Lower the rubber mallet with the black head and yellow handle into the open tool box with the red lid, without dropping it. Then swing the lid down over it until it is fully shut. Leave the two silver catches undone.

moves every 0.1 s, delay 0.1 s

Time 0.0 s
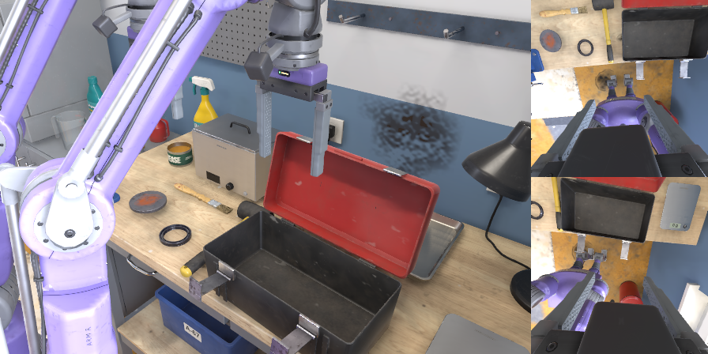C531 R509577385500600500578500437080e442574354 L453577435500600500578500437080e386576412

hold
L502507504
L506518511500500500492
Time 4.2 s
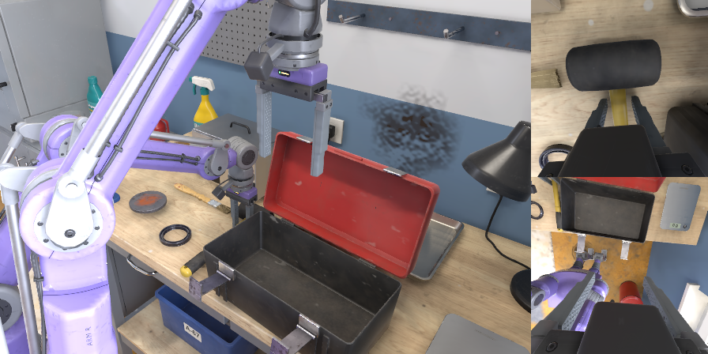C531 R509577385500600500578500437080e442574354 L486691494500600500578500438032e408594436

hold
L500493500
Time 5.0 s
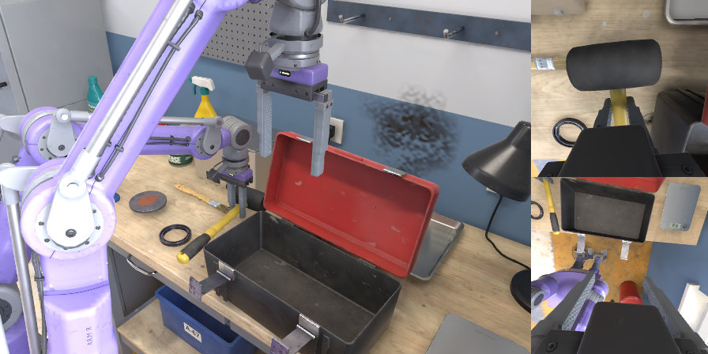C531 R509577385500600500578500437080e442574354 L482673491500600500583500444023e401587431

L491456479500485500500
L497462476500483500500
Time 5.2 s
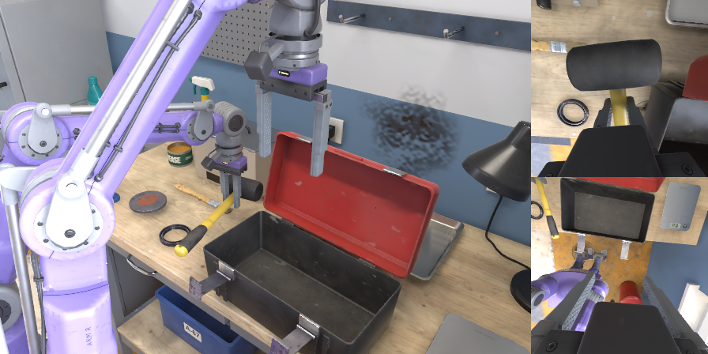C531 R509577385500600500578500437080e442574354 L479663487500600500588500453023e396583426

L502470476500482500500
L506478476500482500500
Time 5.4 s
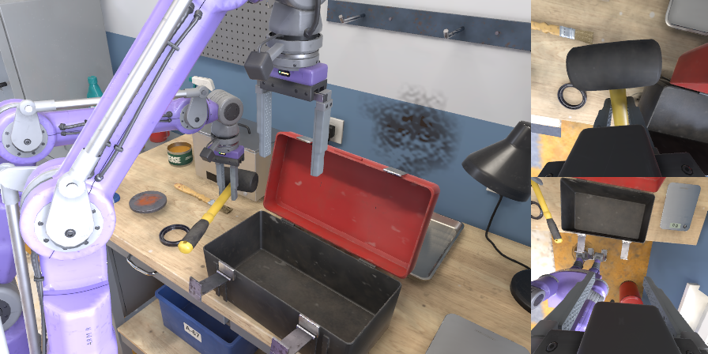C531 R509577385500600500578500437080e442574354 L478654482500600500594500465023e392581423

L509485476500482500500
L511490476500482500500
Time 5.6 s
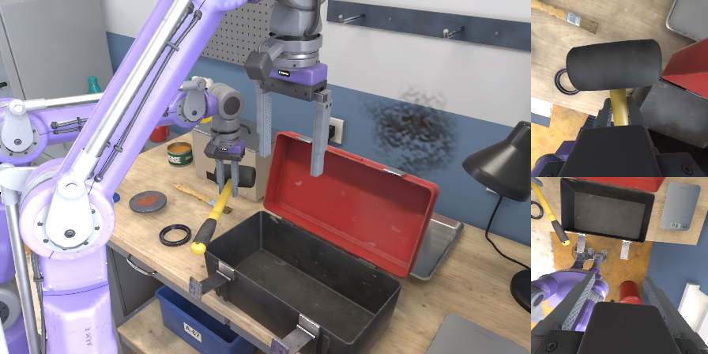C531 R509577385500600500578500437080e442574354 L479649476500600500598500479023e391580421

L513494476500482500500
L514498476500482500500
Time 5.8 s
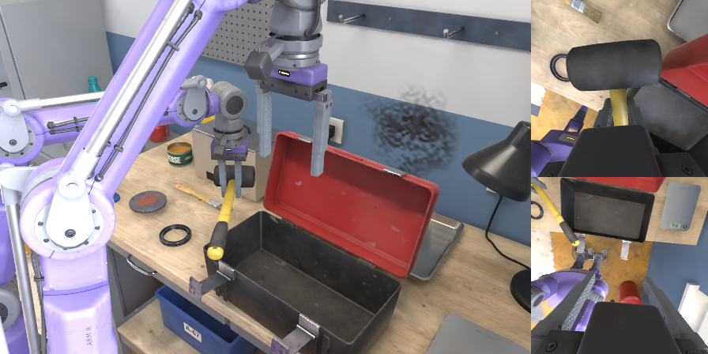C531 R509577385500600500578500437080e442574354 L481647471500600500600500493023e391579420

L515500477500483500500
L516502477500483500500
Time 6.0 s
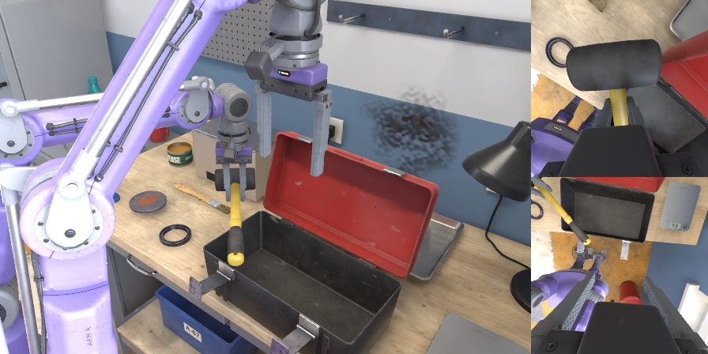C531 R509577385500600500578500437080e442574354 L484647466500600500600500508023e391579419

L517503477500482500500
L518504477500482500500
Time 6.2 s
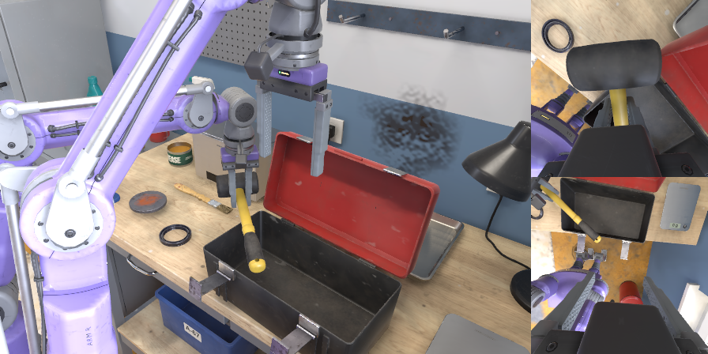C531 R509577385500600500578500437080e442574354 L488647460500600500598500521023e393580418

L519505477500482500500
L519506477500482500500
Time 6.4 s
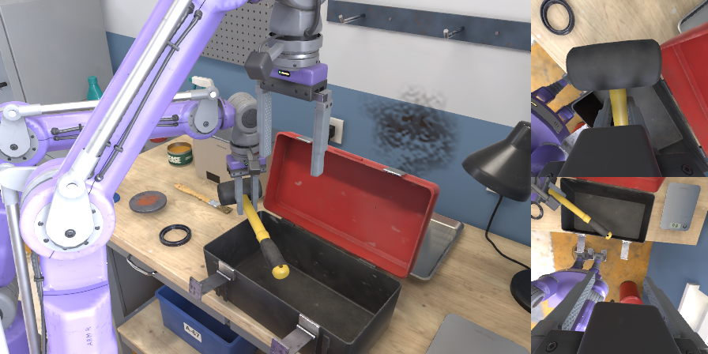C531 R509577385500600500578500437080e442574354 L492649455500600500594500535023e395580418

L519506477500482500500
L520506477500483500500
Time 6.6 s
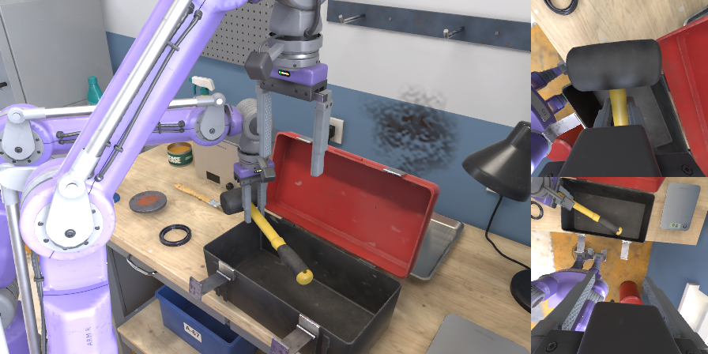C531 R509577385500600500578500437080e442574354 L496650450500600500588500548023e397581417

L520506478500483500500
L517505481500485500500
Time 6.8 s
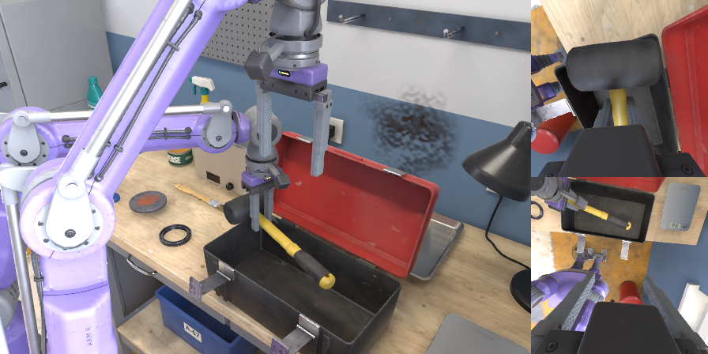C531 R509577385500600500578500437080e442574354 L500652445500600500580500560023e400582417

L513503485500489499500
L508501491500493499500
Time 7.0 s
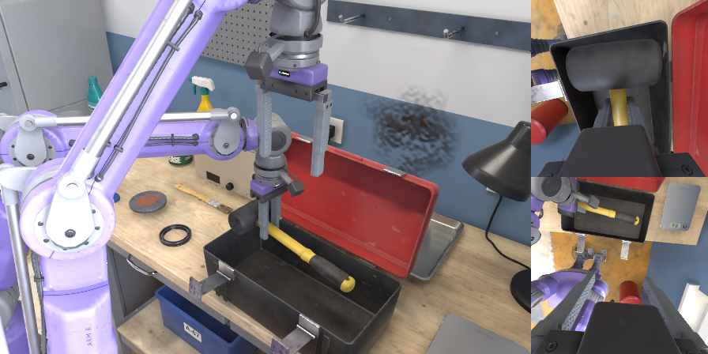C531 R509577385500600500578500437080e442574354 L503653441500600500574501567023e403584416

L503500496500497500500
hold
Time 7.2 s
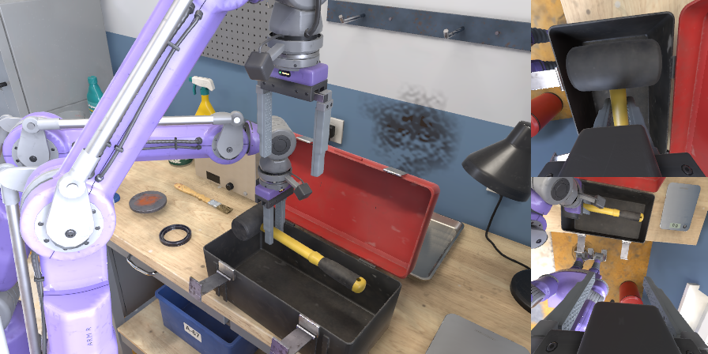C531 R509577385500600500578500437080e442574354 L506654438501600500568500573023e404584416

hold
hold
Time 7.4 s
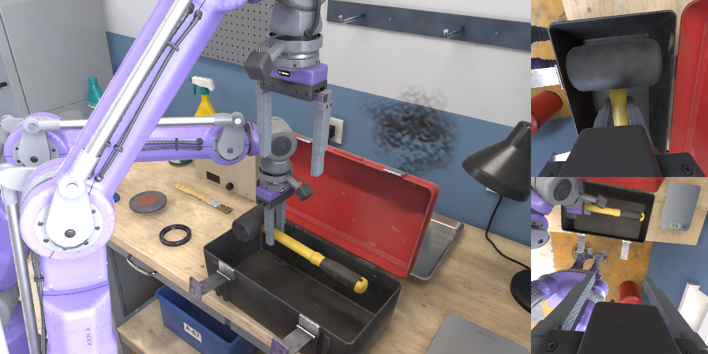C531 R509577385500600500578500437080e442574354 L506654438500600499568500574023e405584416

L499511501
L499525501501500501500
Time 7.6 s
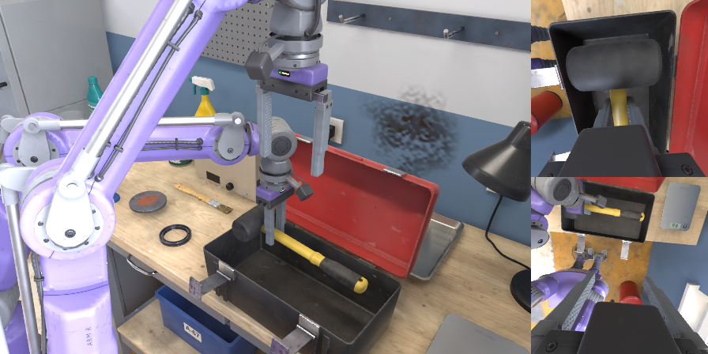C531 R509577385500600500578500437080e442574354 L506655438500600499568500574023e405584416

L499536501
L499543500
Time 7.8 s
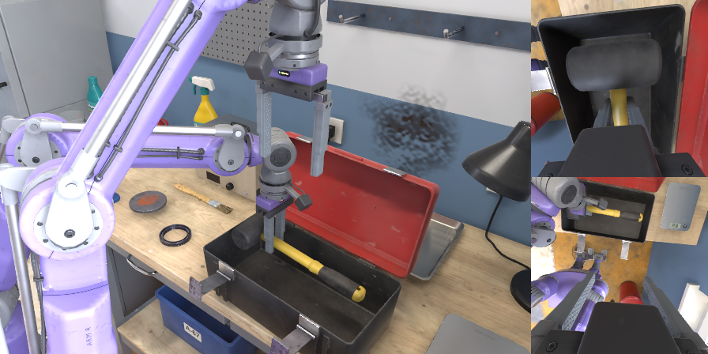C531 R509577385500600500578500437080e442574354 L506662438500600500568500574023e405585416

L499546500
L500544500
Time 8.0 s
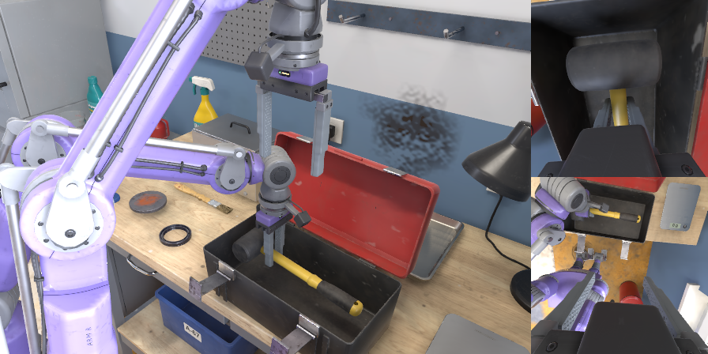C531 R509577385500600500578500437080e442574354 L506670438500600500568500574023e407586416

L500535500
L500526500
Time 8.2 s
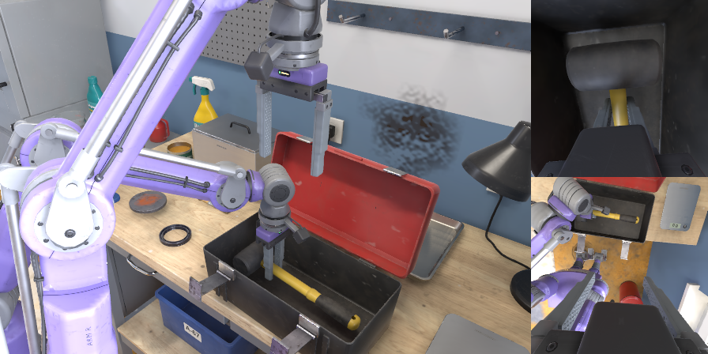C531 R509577385500600500578500437080e442574354 L506683438500600500568500574023e409587417

L500516500
L500508500
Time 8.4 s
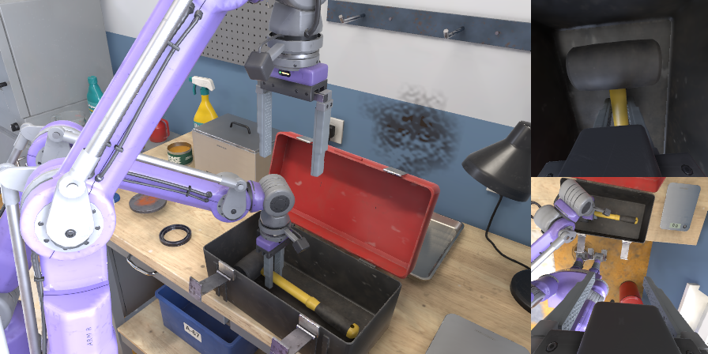C531 R509577385500600500578500437080e442574354 L506688438500600500568500574023e412589418

L499503500
L499503500500500500521
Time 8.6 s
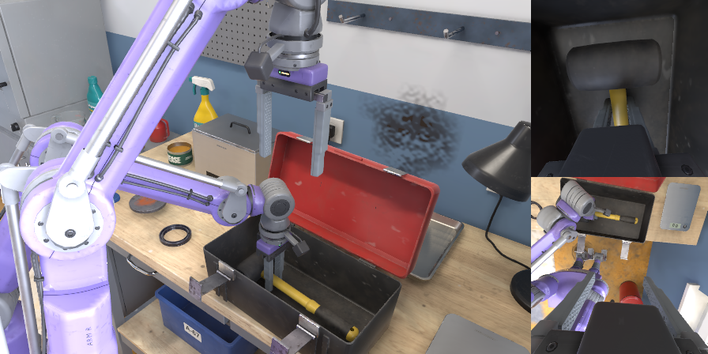C531 R509577385500600500578500437080e442574354 L506690438500600500568500574023e412590418

hold
hold
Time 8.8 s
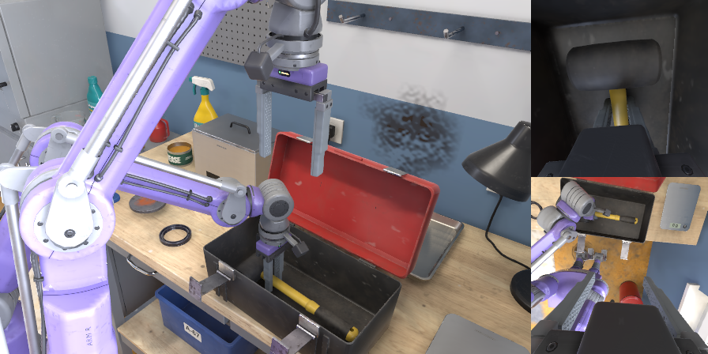C531 R509577385500600500578500437080e442574354 L506690438500600500568500574023e412590418

hold
hold
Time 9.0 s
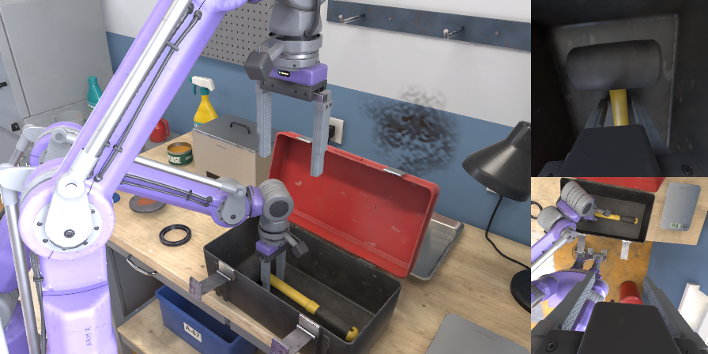C531 R509577385500600500578500437080e442574354 L506690438500600500568500574044e412590418

hold
R500500501 L500498500
R502501504501502500500 L501486500
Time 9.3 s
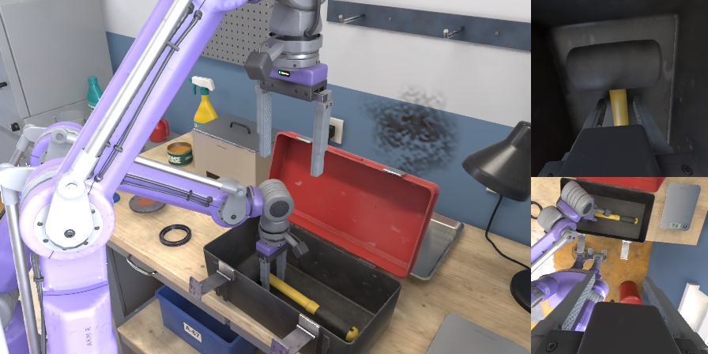C531 R509577385500600500578500437080e442574354 L506690438500600500568500574044e413590418

R504503508502505500500 L501472500
R506505514503509500500 L500461500
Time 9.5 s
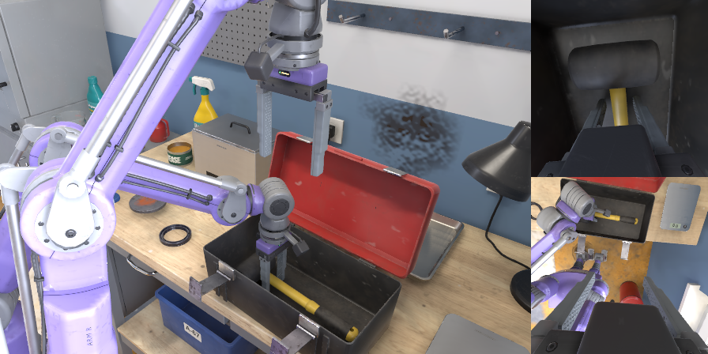C531 R509577386500600500577500436080e442574354 L506688438500600500568500574044e412589418

R508506520504512501500 L499453500
R511507525505514501500 L499450500
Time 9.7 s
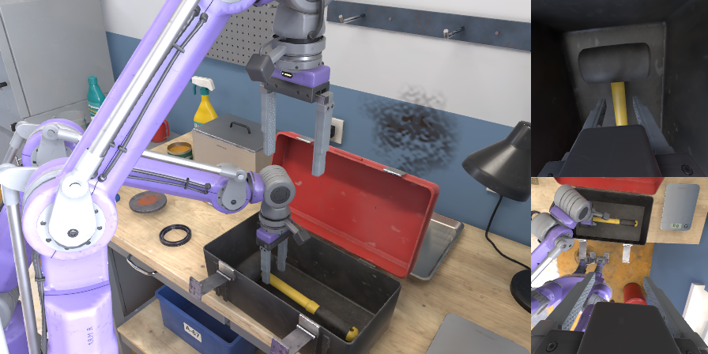C531 R511578389500600503572502431080e442574354 L506679438500600500568500574044e409587417

R513508528506516500500 L498451502
R514509529507517500500 L491454509
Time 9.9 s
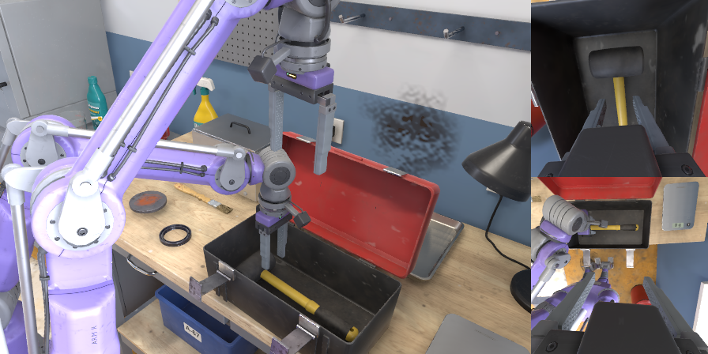C531 R512579393500600505567504426080e444574355 L506671438500600500568500574044e406585416

R513509530507517501500 L482459516
R513509529507517501500 L473472524
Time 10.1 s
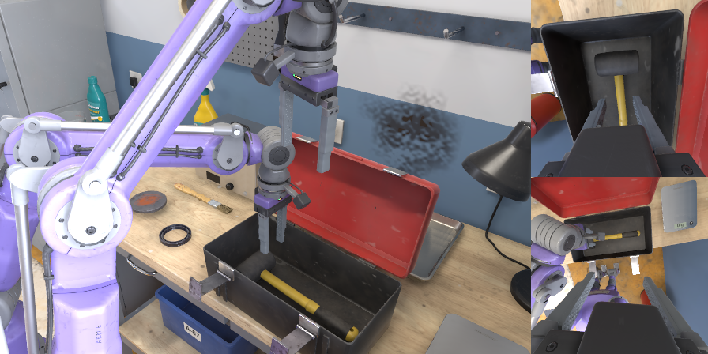C531 R516582401501599511554509416080e446574356 L504657440500600500568500574044e404584416

R514509529507517500500 L466485531
R513508529506517500500 L463493533
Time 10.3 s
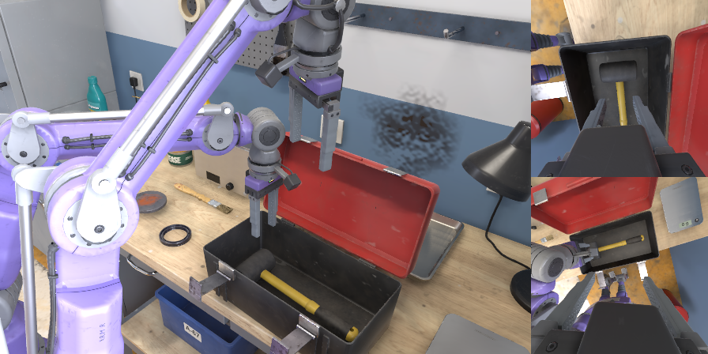C531 R519584407502599516542514410080e447575357 L499651445500600500568500574044e399581416

R513508529506517500500 L462497533
R514509529507517500500 L462499533
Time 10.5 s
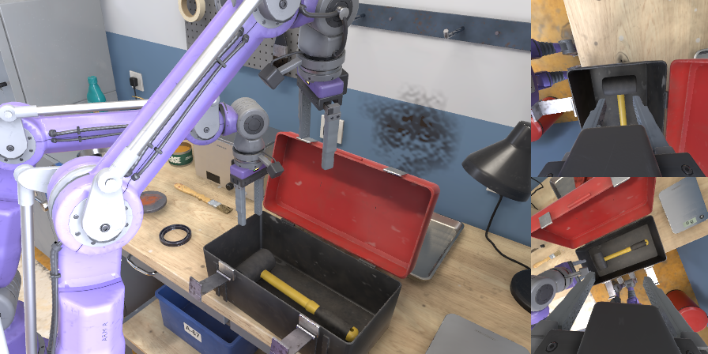C531 R522586413504598520530518406080e448575358 L490649453500600500568500574044e393579417

R514509529507517501500 L462499534
R514508529507517501500 L462498534
